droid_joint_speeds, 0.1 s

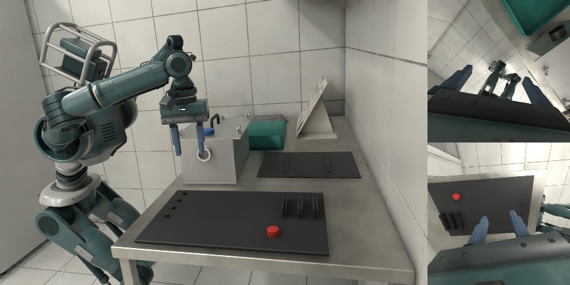R joints 124 50 -112 63 -73 105 99, 519 -415 230, 0 0 -100, -100 -3 0, 48. L joints 158 64 -119 106 -54 114 -108, 327 330 302, 0 0 -100, 49 -87 0, 110. Torso joints 266. Base. Camera 710 -1176 464, -16 95 -27, 99 14 -10

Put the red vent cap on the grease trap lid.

[-0.31, 0.17, -0.06, -0.54, -0.13, -0.22, -0.19, 0.56, 0.00, 0.00, 0.00, 0.00, 0.00, 0.00, 0.00, 0.00, 0.000, 0.000, 0.000, 0.00]
